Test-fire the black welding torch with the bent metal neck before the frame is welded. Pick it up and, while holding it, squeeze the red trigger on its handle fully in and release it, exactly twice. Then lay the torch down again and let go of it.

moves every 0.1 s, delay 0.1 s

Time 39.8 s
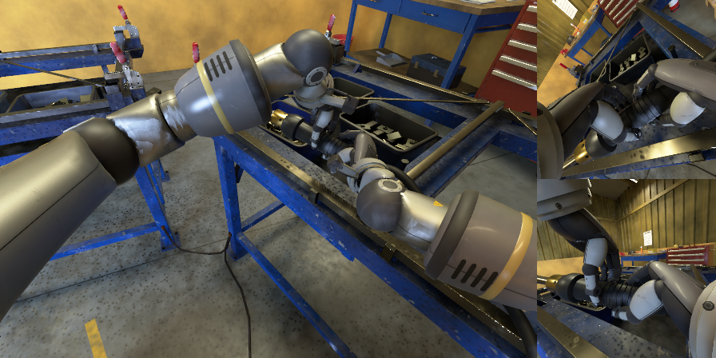C543 R533580360455550574561457566025t513514604i517554606m504549606r490545602l476572593e594562256 L527577363493600502442497419039t513485605i518434605m503433605r490433602l477433592e444554319

Ll500505500
Ll500506500
Lt502475493i499512498
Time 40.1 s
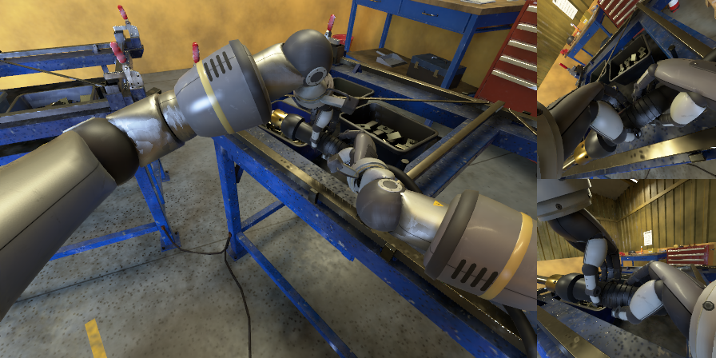C543 R533580360455550574561457566025t513514604i517554606m504549606r490545602l476572593e594562256 L527577363493600502442497419039t513486604i518435605m503434605r490434602l477435592e444554319

Lt502476494m501509499
Ri500473487m500494497 Lt501488498i500505499m500504499r500502500l499500500
Lt500499500i501500500m500500499r500499500l500499500
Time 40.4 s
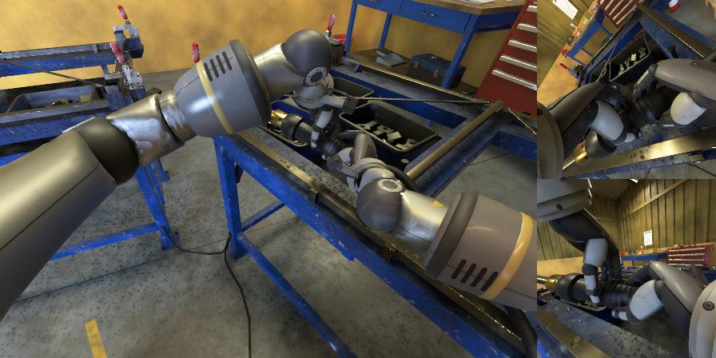C543 R533580360455550574561457567025t513514604i517554606m504549606r490545602l476572593e594562256 L527577363493600502442498419039t513486604i518435605m503435605r489434602l477439592e444554319

Lt500501500i500499500m500499500l500498500
Lm500499500r500499500
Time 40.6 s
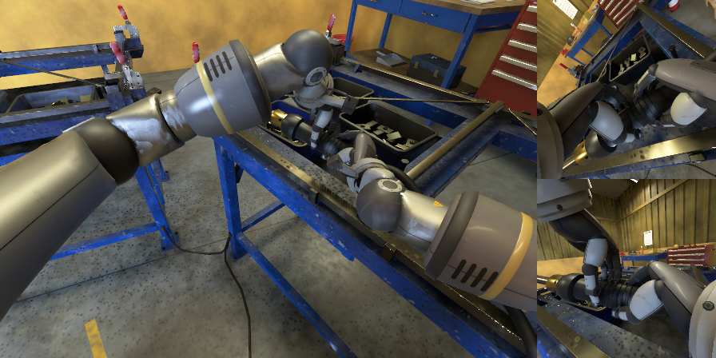C543 R533580360455550574561457567025t512514604i516554606m503549606r490545602l476572593e594562256 L527577363493600502442498419043t513488604i518433605m503433605r489433602l477438592e444554319

Li500501500r500499500l500498500
Lt500500499i500501500m500499500r500498500l500498500
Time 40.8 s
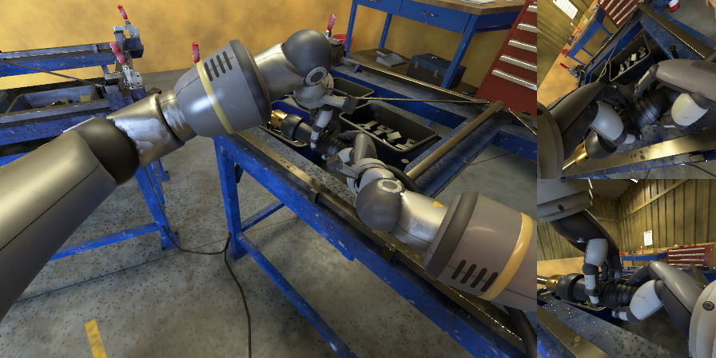C543 R533580360455550574561457567025t512514604i516554606m503549606r490545602l476572593e594562256 L527577363493600502442497419045t513489604i518431605m503432605r489432602l477436592e444554319

Lt500505500i500497500m500496500r500495500l500494500
Lt500509500i500493500m500491500r500492500l500488499
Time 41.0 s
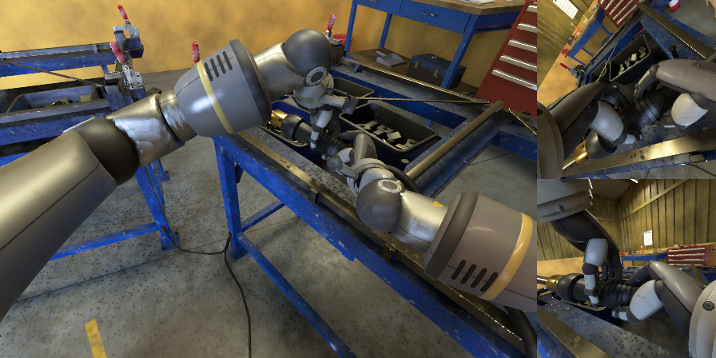C543 R533580360455550574561457567025t512514604i516554606m503549606r490545602l476572593e594562256 L527577363493600502442497419046t513490604i518430605m503431605r489431602l477435592e444554319

Lt500511500i500489499m500488499r500490500l500487498
Lt500510500i500486499m500489500r500489500l500488497
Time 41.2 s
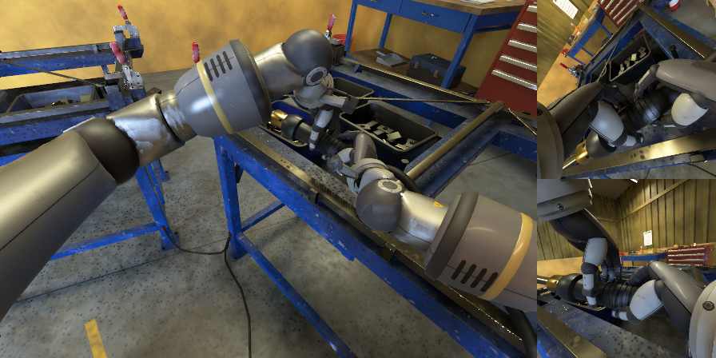C543 R533580360455550574561457566025t512514604i516554606m503549606r490545602l476572593e594562256 L527577363493600502442497419057t513495604i518426605m503425605r489425602l477427592e444554319

Lt500507500i500492500l499493497
Li500499500m500498500r500497500
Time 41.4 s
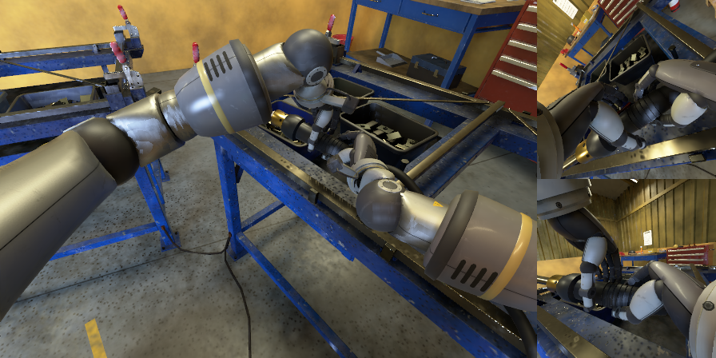C543 R533580360455550574561457566025t512514604i516554606m503549606r490545602l476572593e594562256 L527577363493600502442497419072t513502604i518416605m503418605r489418602l477420590e444554319

Ll500498499
hold
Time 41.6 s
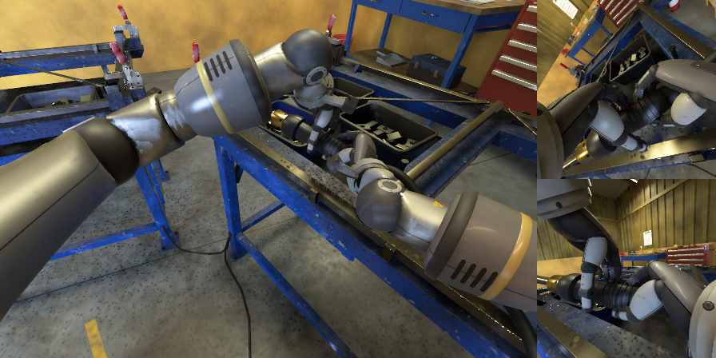C543 R533580360455550574561457566025t512514604i516554606m503549606r490545602l476572593e594562256 L527576363493600502442497419074t513504604i518417605m503417605r489417602l477417588e444554319

hold
Rt509540483i501473487
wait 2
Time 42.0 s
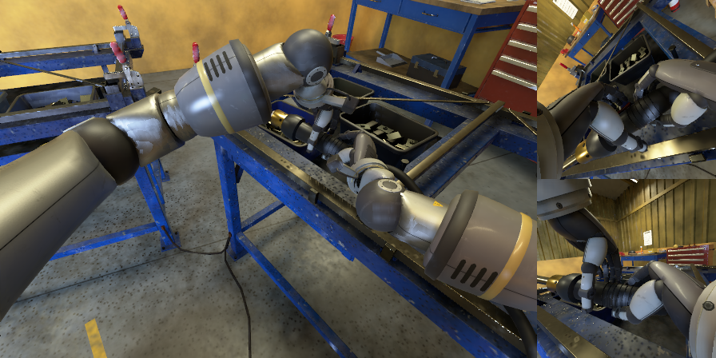C543 R533580360455550574561457566025t512514604i516554606m503549606r490545602l476572593e594562256 L527577363493600502442497419074t513504604i518417605m503417605r489417602l477417588e444554319

hold
hold
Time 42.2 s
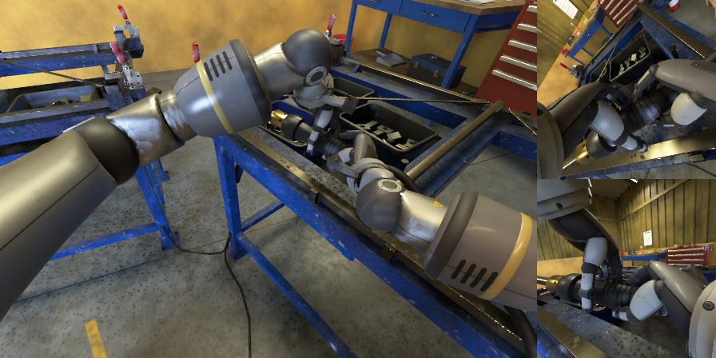C543 R533580360455550574561457566025t512514604i517554606m503549606r490545602l476572593e594562256 L527577363493600502442497419074t513504604i518417605m503417605r489417602l477417588e444554319

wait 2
L500494499
L501487499
L501475499
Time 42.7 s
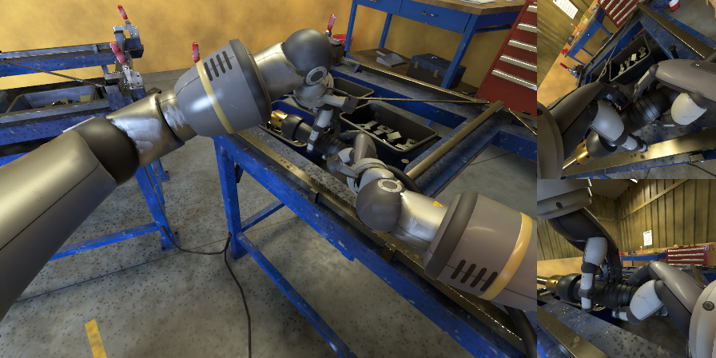C543 R533580360455550574561457566025t512514604i517554606m503549606r490545602l476572593e594562256 L527575363493600502442497419074t513504604i518417605m503417605r489417602l477417588e444553319

R500497499502500503500 L499465498
R500500500499500503500 L492459496
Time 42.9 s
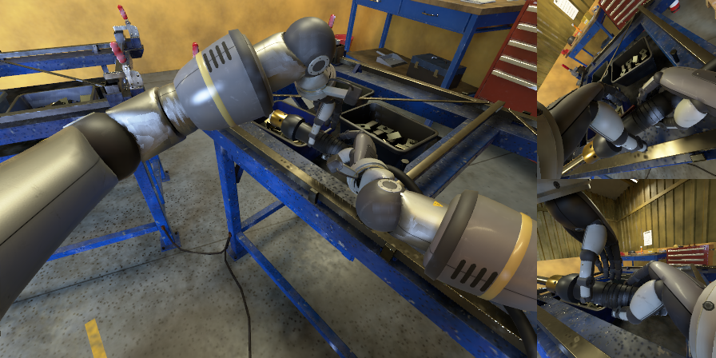C543 R533580360455550574561457566025t512514604i517554606m503549606r490545602l476572593e594562256 L527569363493600502442498419074t513504604i518417605m503417605r489417602l477417588e445550320

R501504501495500502500 L482459493
R502508502492500501500 L473461491e480481501
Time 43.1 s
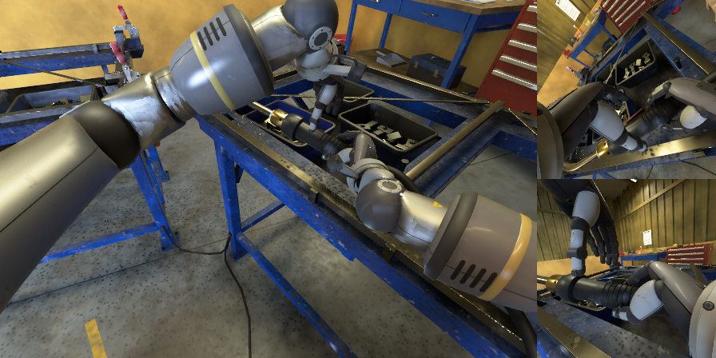C543 R533580360455550574562458567025t512514604i517554606m503549605r490545602l476572593e594562256 L526563362493600502442498419074t513504604i518417605m503417605r489417602l477417588e445548321

R502510502490501502500 L468464489
R503512503488501502500e498486508 L471469490
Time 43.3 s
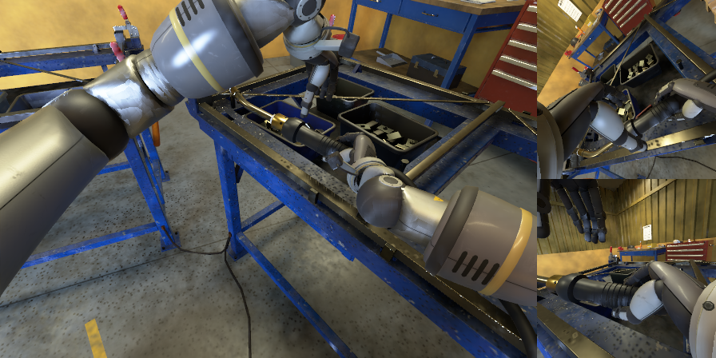C543 R534582360455555570562463569025t512514604i517554606m503549605r490545602l476572593e594560257 L520554360493600502442498419074t513504604i518417605m503417605r489417602l477417588e441544321

R503512504487501502500 L477477492
R503512503490500502500 L486486495
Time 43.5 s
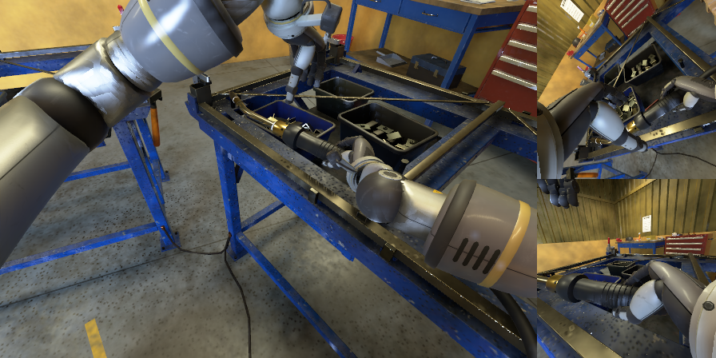C543 R535587361456563564563471572025t512514604i517554606m503549606r490545602l476572593e593556260 L513546358493600502442498419074t513504604i518417605m503417605r489417602l477417588e434541320

R502511501493500501500 L494494498
R501509501497500501500
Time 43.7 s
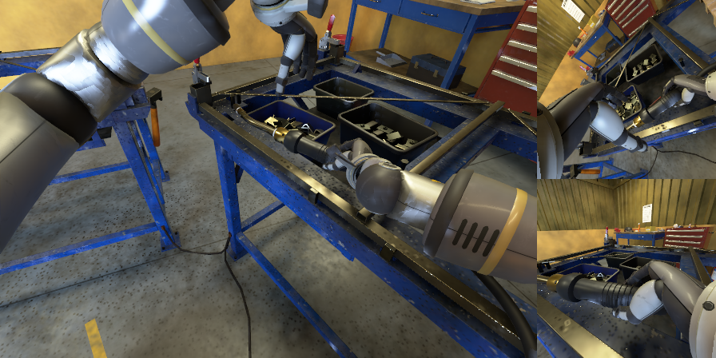C543 R535589362456567560563476574025t512514604i517555606m503549606r490545602l476572593e593555260 L510544357493600502442498419074t513504604i518417605m503417605r489417602l477417588e434540320

R500507500
R500507499
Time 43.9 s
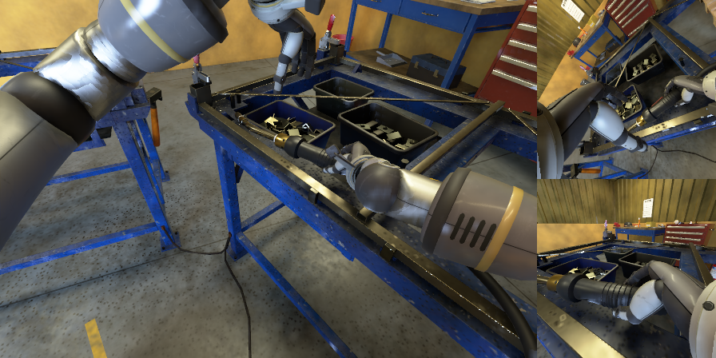C543 R535593362457570557564479574025t513514604i517555606m503549606r490545602l476572593e592556261 L510544357493600502442497419074t513504604i518417605m503417605r489417602l477417588e433540320

R501507499
R500505499
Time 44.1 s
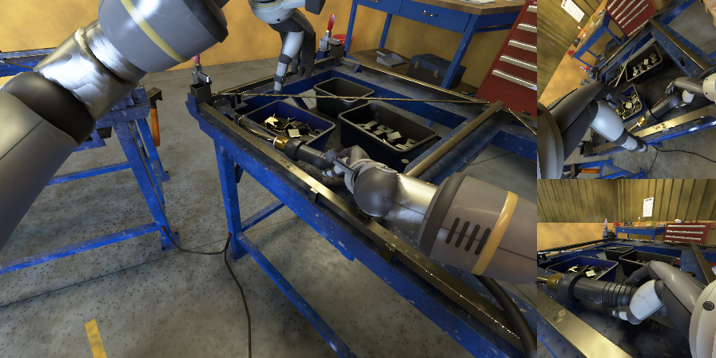C543 R535594362456570557563479574025t513514604i517555606m503549606r490545602l476572593e592557261 L510544357493600502442498419074t513504604i518417605m503417605r489417602l477417588e433540320

Rt508539484i500471486
R500498500
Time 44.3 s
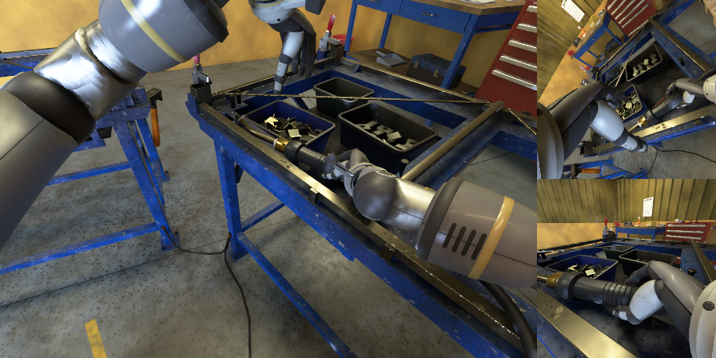C543 R535596362456569557564479574025t513515604i517555606m503549606r490545602l476572593e591558260 L510544357493600502442497419074t513504604i518417605m503417605r489417602l477417588e433540320

hold
Rt507538485i500475489m501494498
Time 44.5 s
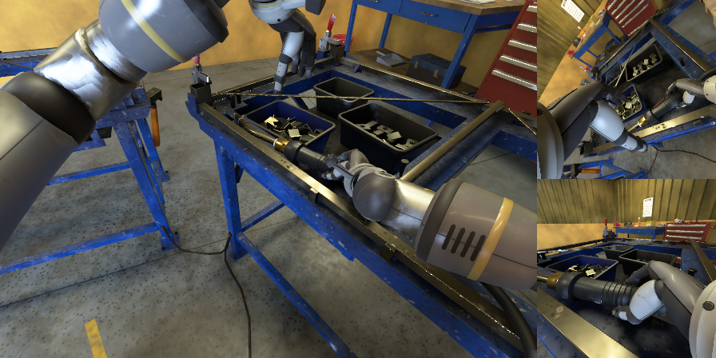C543 R535596362456569558564479574025t513515604i517555606m503549606r490545602l476572593e591559260 L510544357493600502442497419074t513504604i518417605m503417605r489417602l477417588e433540320

R500501500499500500500t504519496i500486496m500497499l500501500
R500502500t501500500i501500500m499500500l500501500
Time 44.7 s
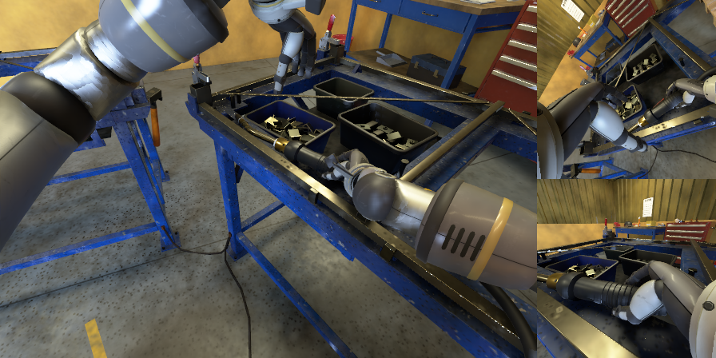C543 R535596362456569557564479574025t512514604i517555606m503549606r490545602l476572593e591559261 L510544357493600502442497419074t513504604i518417605m503417605r489417602l477417588e433540320

Rt500499500i500501500m500501500r500501500
R500500499t501500500
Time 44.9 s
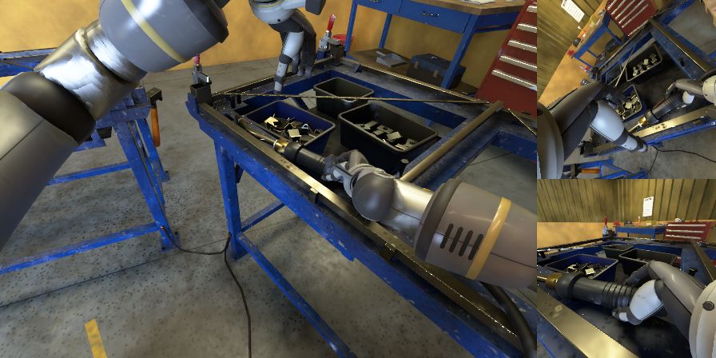C543 R535597362456569557564479574029t511511604i517556606m502550606r490545602l476572593e591559261 L510544357493600502442497419074t513504604i518417605m503417605r489417602l477417588e433540320

Ri499501500m501501500r500502500l500501500
Rt502500500i500502500m500502500r500503500l500502499
Rt502498499i500505499m500506499r500506500l500505498
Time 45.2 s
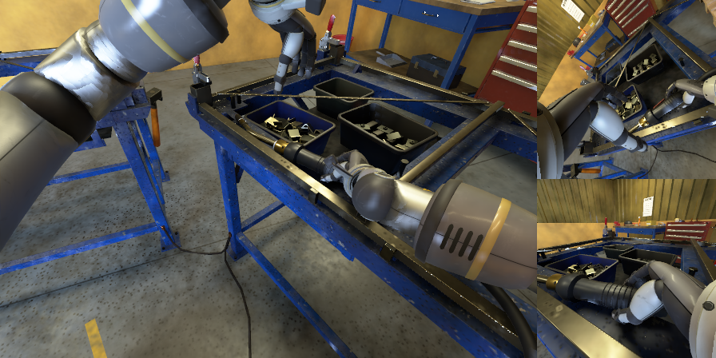C543 R535597362456569557564479574030t511511604i517557606m503551606r490546602l476573592e591559261 L510544357493600502442497419074t513504604i518417605m503417605r489417602l477417588e433540320

R500500499t502497499i501507499m500513499r500510500l501508497
R499500499t501496500i501509500m500514500r500513500l500511495
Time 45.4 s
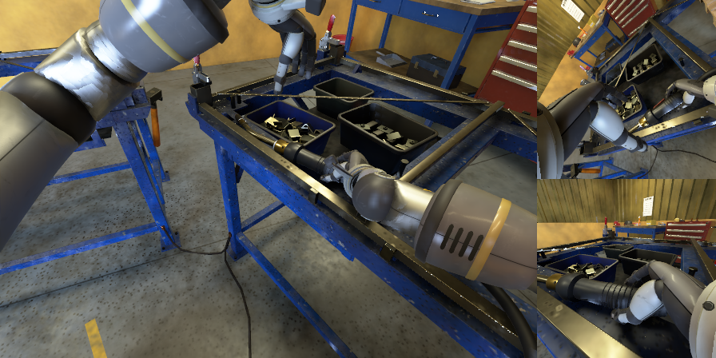C543 R535597362456569557564479574033t512510604i517558606m503553606r490549602l476573592e591559261 L510544357493600502442497419074t513504604i518417605m503417605r489417602l477417588e433540320

R499500499t500495501i501510500m500513500r500515500l500509496
R499500499t499493501i500510500m500511500r500517500l500507497
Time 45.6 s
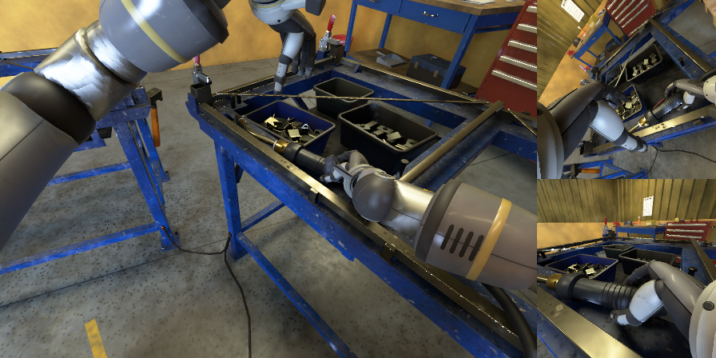C543 R535597362456569557564479574042t513508604i517564606m503563605r490556602l477579590e591559261 L510544357493600502442497419074t513504604i518417605m503417605r489417602l477417588e433540320

Rt499492501i500510500m500510500r500516500l500506497
Rt500496500l499505497
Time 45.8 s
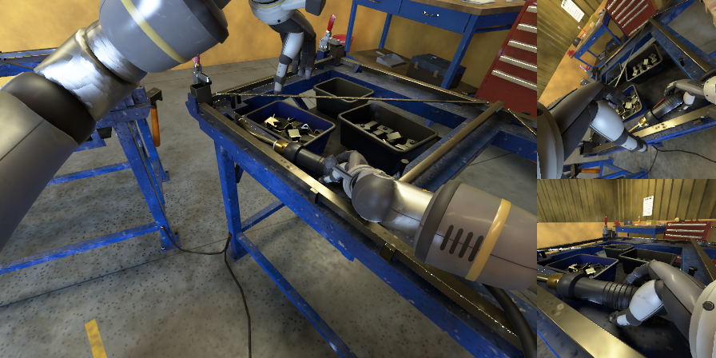C543 R535597361456569557564479574053t513504605i518570606m503570605r490567602l477583589e591559261 L510544357493600502442497419074t513504604i518417605m503417605r489417602l477417588e433540320

Rt500499500
R500496500t500502500e501495501
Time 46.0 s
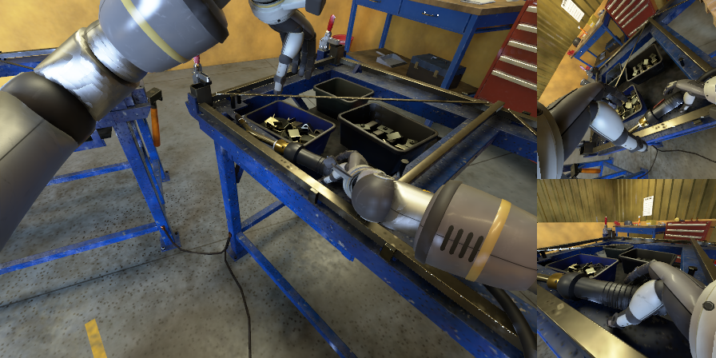C543 R535597361456569557564479574063t512500605i517576606m503575606r490576602l477586587e591559261 L510544357493600502442497419074t513504604i518417605m503417605r489417602l477417588e433540320

R500491500e502492501
R500487500e503491501
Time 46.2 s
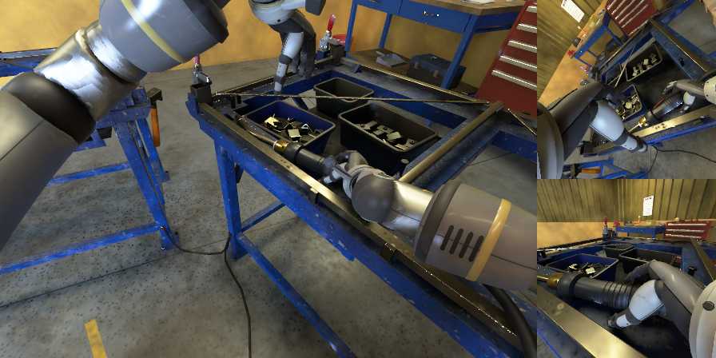C543 R535596361456569557564480574063t513501605i518577606m503576606r490577602l477585587e591558261 L510544357493600502442497419074t513504604i518417605m503417605r489417602l477417588e433540320

R500487499e503492501
R500485500e503491501
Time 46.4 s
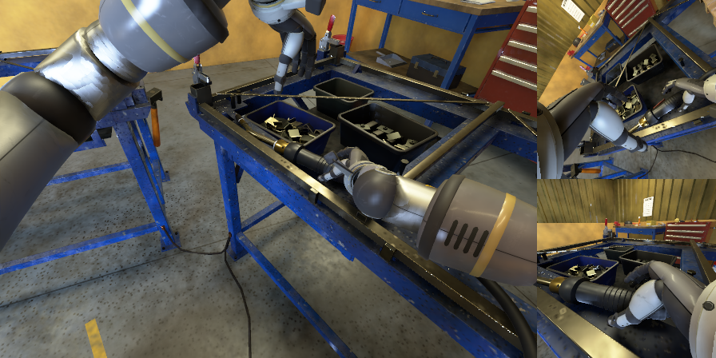C543 R535594361456569557564479574062t513501605i518577606m503576606r490577602l477585587e592557261 L510544357493600502442498419074t513504604i518417605m503417605r489417602l477417588e433540320

R500479500e503488502
R499470500e505483502
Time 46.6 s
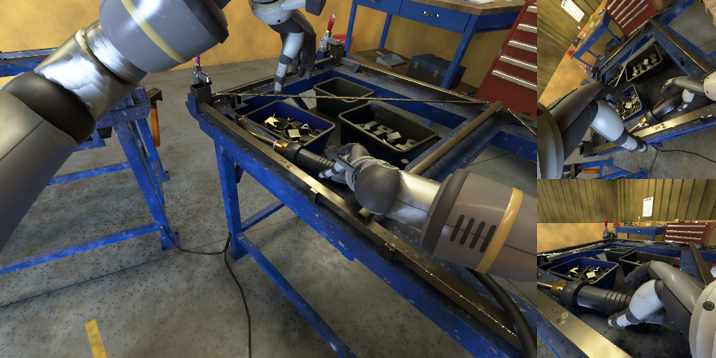C543 R535591361456569557564479574062t513501605i518577606m503576606r490577602l477585587e592555261 L510544357493600502442497419074t513504604i518417605m503417605r489417602l477417588e433540320

R500462500l500502499e505477502
R500463500e504477502
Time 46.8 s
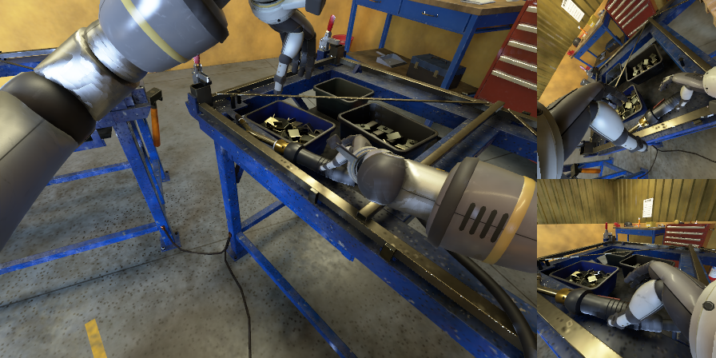C543 R535585361456569557564479574062t513501605i518577606m503576606r490577602l477585587e593551262 L510544357493600502442498419074t513504604i518417605m503417605r489417602l477417588e433540320

R500469500l500501500e503481501
R500481500e502489501
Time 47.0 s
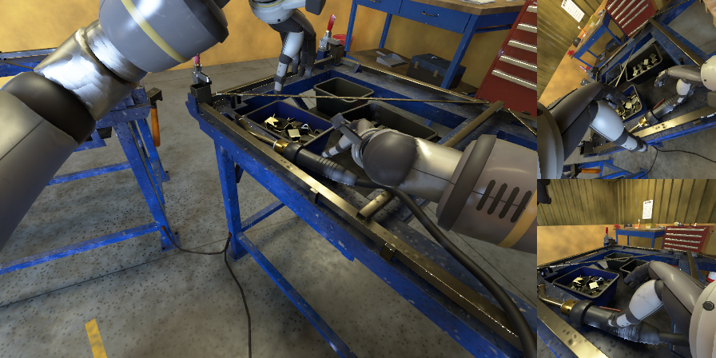C542 R535575361456569557564479574062t513501605i518577606m503576606r490577602l477586587e594545262 L510544357493600502442498419074t513504604i518417605m503417605r489417602l477417588e434540320

Rl500499501e501495500
R500499500l500498501
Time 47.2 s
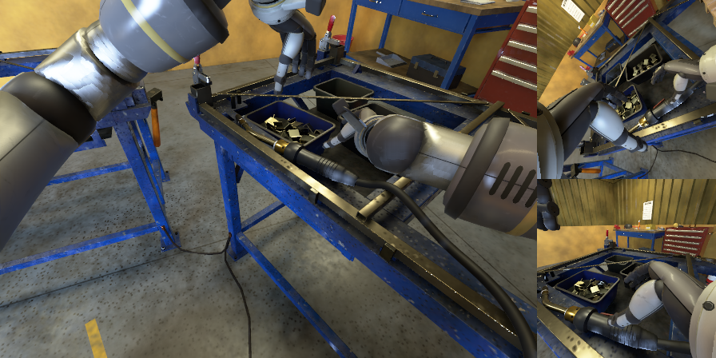C543 R535572361456569557564479574062t513501605i518577606m503576606r490577602l477586587e595543262 L510544357493600502442497419074t513504604i518417605m503417605r489417602l477417588e433540320

hold
Rl500498501
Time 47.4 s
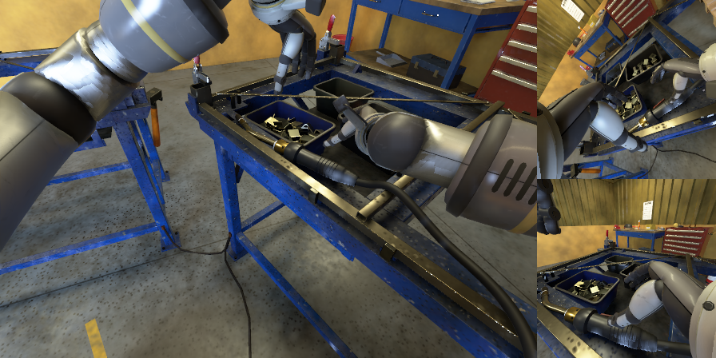C543 R535572361456569557564479574062t513501605i518577606m503576606r490577602l477584588e595543262 L510544358493600502442498419074t513504604i518417605m503417605r489417602l477417588e433540320

hold
Rl500499500
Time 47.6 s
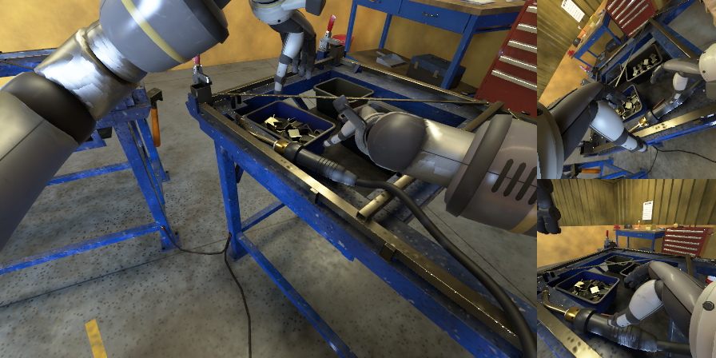C543 R535572361456569557564479574062t513501605i518577606m503576606r490577602l477582589e595543262 L510544358493600502442498419074t513504604i518417605m503417605r489417602l477417588e433540320

R501500500
Rl499499500
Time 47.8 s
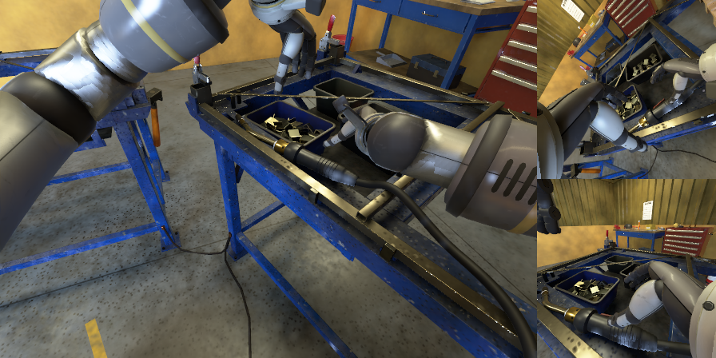C543 R535572361456569557564479574062t513502605i518577606m503576606r490577602l477580590e595543262 L510544358493600502442497419074t513504604i518417605m503417605r489417602l477417588e433540320

R501501500l499500500
Rl499500500
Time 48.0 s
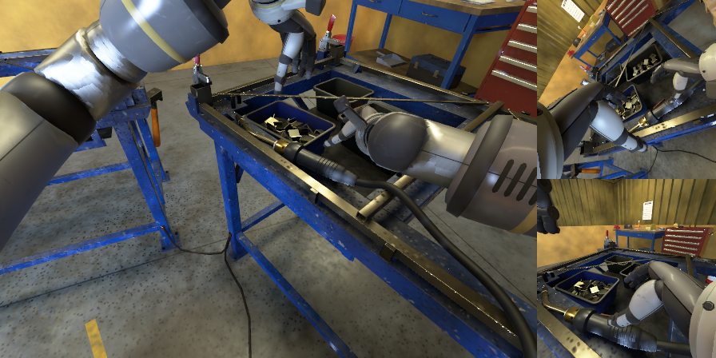C543 R535572361456569557564479574062t513502605i518577606m503576606r490577602l477578591e595544262 L510544358493600502442498419074t513504604i518417605m503417605r489417602l477417588e433540320

hold
hold
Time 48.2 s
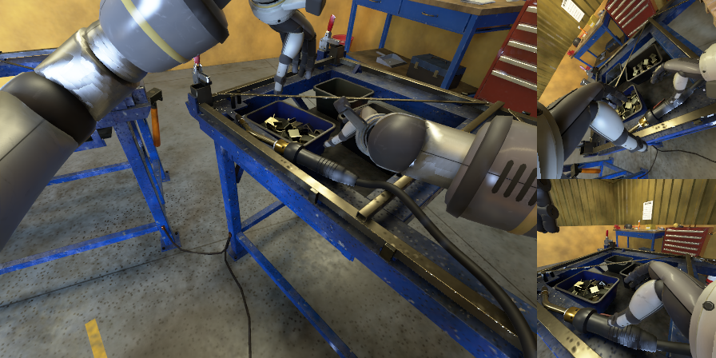C543 R535572361456569557564479574062t513502605i518577606m503576606r490577602l477577591e595544262 L510544358493600502442498419074t513504604i518417605m503417605r489417602l477417588e433540320

hold
hold
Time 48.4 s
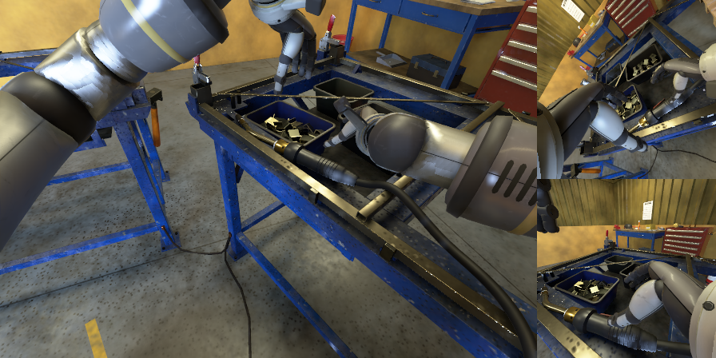C543 R535572361456569557564479574062t513502605i518577606m503576606r490577602l477576591e595544262 L510544358493600502442498419074t513504604i518417605m503417605r489417602l477417588e433540320

hold
hold
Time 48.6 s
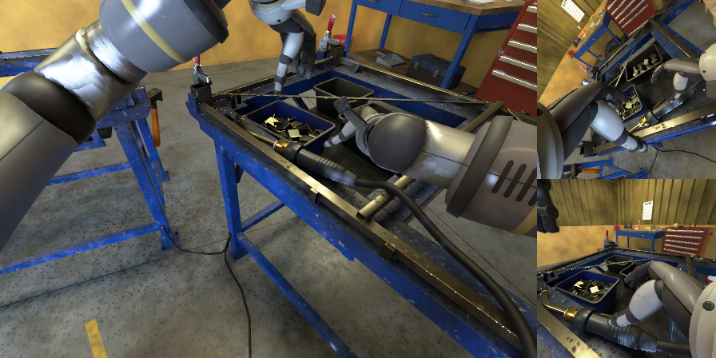C543 R535572361456569557564479574062t513502605i518577606m503576606r490577602l477576591e595544262 L510544358493600502442498419074t513504604i518417605m503417605r489417602l477417588e433540320

hold
hold
